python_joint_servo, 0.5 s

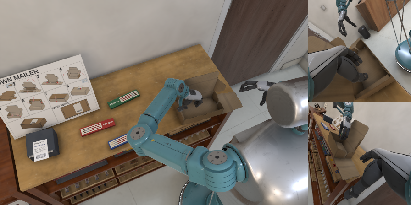R joints -16 66 -9 127 70 -24 -8, 363 -228 886, 14 35 -93, 77 55 33, 96, tips 15 -20 119, 21 105 124, 4 105 125. L joints 63 34 -73 95 88 -62 -44, 435 69 874, -1 1 -100, 8 100 1, 38, tips 15 -21 124, 21 -74 125, 4 -74 126. Torso joints 326. Base. Camera -40 516 1964, 45 -23 -87, -40 -91 3
right.servo_j([-0.281, 1.155, -0.165, 2.223, 1.216, -0.413, -0.145])
right.gripper.move(0.096)
right.move_thumb(0.015, -0.020, 0.119)
right.move_index(0.021, 0.105, 0.124)
right.move_middle(0.004, 0.105, 0.125)
left.servo_j([1.099, 0.602, -1.273, 1.658, 1.532, -1.074, -0.775])
left.gripper.move(0.038)
left.move_thumb(0.015, -0.021, 0.124)
left.move_index(0.021, -0.074, 0.125)
left.move_middle(0.004, -0.074, 0.126)
torso.move(0.326)
base.move(0.000, 0.000, 0.000)

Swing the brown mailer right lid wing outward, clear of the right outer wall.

right.servo_j([0.082, 0.847, -0.208, 2.295, 0.794, -0.992, 0.489])
right.gripper.move(0.082)
right.move_thumb(0.015, -0.002, 0.125)
right.move_index(0.021, 0.094, 0.126)
right.move_middle(0.004, 0.094, 0.125)
left.servo_j([1.012, 0.520, -1.333, 1.497, 1.498, -0.962, -0.887])
